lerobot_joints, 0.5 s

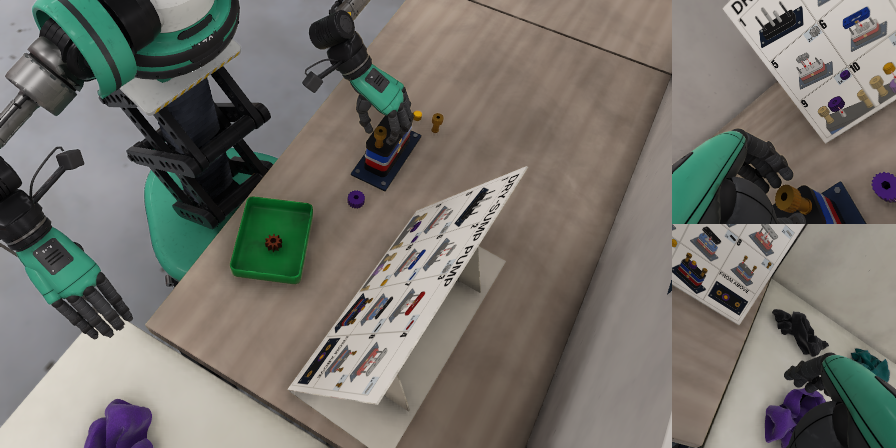R joints 17 72 32 107 75 -93 7, 462 -480 207, 0 0 -100, 100 0 0, 96, tips 15 -12 123, 21 106 124, 4 106 125, -13 107 122, -28 104 102. L joints 107 41 -86 116 55 -93 85, 535 95 133, 6 3 -100, -98 -21 -7, 34, tips 15 -22 124, 21 -71 126, 4 -71 125, -12 -71 122, -27 -74 109. Torso joints 178. Base. Camera 953 -508 997, -34 39 -86, 74 67 1
{"right_j1.pos": 16.7, "right_j2.pos": 72.1, "right_j3.pos": 32.4, "right_j4.pos": 106.6, "right_j5.pos": 75.2, "right_j6.pos": -93.2, "right_j7.pos": 6.6, "right_grip.pos": 100, "right_thumb_x.pos": 15.0, "right_thumb_y.pos": -12.1, "right_thumb_z.pos": 123.1, "right_index_x.pos": 21.1, "right_index_y.pos": 105.7, "right_index_z.pos": 124.2, "right_middle_x.pos": 4.0, "right_middle_y.pos": 106.3, "right_middle_z.pos": 125.3, "right_ring_x.pos": -12.5, "right_ring_y.pos": 106.7, "right_ring_z.pos": 121.6, "right_little_x.pos": -28.1, "right_little_y.pos": 104.4, "right_little_z.pos": 102.2, "left_j1.pos": 106.8, "left_j2.pos": 41.1, "left_j3.pos": -86.1, "left_j4.pos": 116.3, "left_j5.pos": 55.4, "left_j6.pos": -92.9, "left_j7.pos": 84.8, "left_grip.pos": 35, "left_thumb_x.pos": 15.0, "left_thumb_y.pos": -22.3, "left_thumb_z.pos": 124.5, "left_index_x.pos": 21.2, "left_index_y.pos": -70.9, "left_index_z.pos": 125.6, "left_middle_x.pos": 3.5, "left_middle_y.pos": -71.2, "left_middle_z.pos": 125.5, "left_ring_x.pos": -12.1, "left_ring_y.pos": -71.5, "left_ring_z.pos": 121.7, "left_little_x.pos": -27.3, "left_little_y.pos": -73.6, "left_little_z.pos": 109.5, "t1.pos": 177.8, "forward.pos": 0.0, "left.pos": 0.0, "turn_left.pos": 0.0}

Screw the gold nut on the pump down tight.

{"right_j1.pos": 16.8, "right_j2.pos": 72.2, "right_j3.pos": 32.2, "right_j4.pos": 106.3, "right_j5.pos": 75.3, "right_j6.pos": -93.0, "right_j7.pos": 6.4, "right_grip.pos": 100, "right_thumb_x.pos": 14.9, "right_thumb_y.pos": -12.0, "right_thumb_z.pos": 123.1, "right_index_x.pos": 21.1, "right_index_y.pos": 105.6, "right_index_z.pos": 124.2, "right_middle_x.pos": 3.9, "right_middle_y.pos": 106.3, "right_middle_z.pos": 125.3, "right_ring_x.pos": -12.6, "right_ring_y.pos": 106.7, "right_ring_z.pos": 121.6, "right_little_x.pos": -28.2, "right_little_y.pos": 104.3, "right_little_z.pos": 102.2, "left_j1.pos": 107.5, "left_j2.pos": 43.9, "left_j3.pos": -85.7, "left_j4.pos": 120.6, "left_j5.pos": 58.6, "left_j6.pos": -93.9, "left_j7.pos": 86.3, "left_grip.pos": 35, "left_thumb_x.pos": 15.0, "left_thumb_y.pos": -21.7, "left_thumb_z.pos": 124.5, "left_index_x.pos": 21.1, "left_index_y.pos": -70.5, "left_index_z.pos": 125.6, "left_middle_x.pos": 3.6, "left_middle_y.pos": -71.8, "left_middle_z.pos": 125.4, "left_ring_x.pos": -12.1, "left_ring_y.pos": -71.5, "left_ring_z.pos": 121.7, "left_little_x.pos": -27.2, "left_little_y.pos": -73.8, "left_little_z.pos": 109.5, "t1.pos": 177.6, "forward.pos": 0.0, "left.pos": 0.0, "turn_left.pos": 0.0}
